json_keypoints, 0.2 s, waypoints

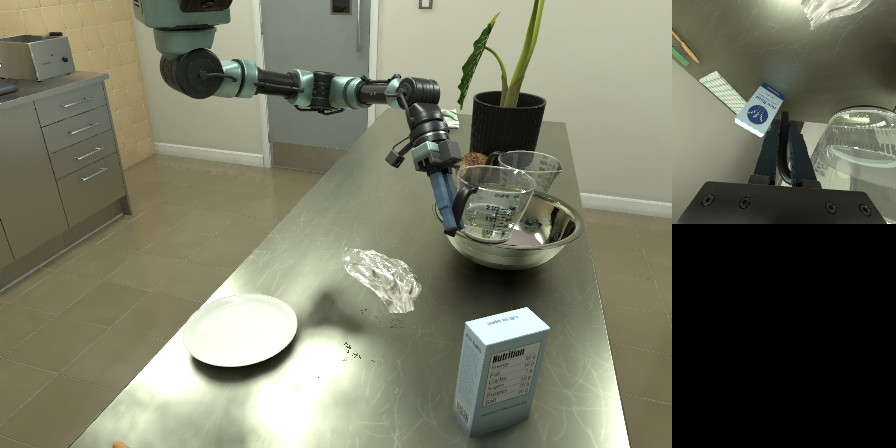R 493 315 203, 68 -11 -72, -21 91 -34, 12. Camera 1085 -195 600, -79 39 -47, 44 90 0
{"arm": {"points": [411.6, 328.5, 289.7, 496.9, 300.1, 208.5, 490.0, 329.7, 197.4]}}

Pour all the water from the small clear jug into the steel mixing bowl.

{"arm": {"points": [400.3, 360.2, 285.2, 487.8, 346.5, 203.6, 481.2, 363.8, 196.0]}}
